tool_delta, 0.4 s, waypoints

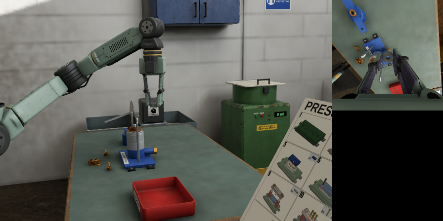R -48 174 1151, -1 100 0, 98 1 -18, 27. Base. Camera 370, -1 18 98, 100 3 0

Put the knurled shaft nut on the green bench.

R547541528499501583473 B500500500
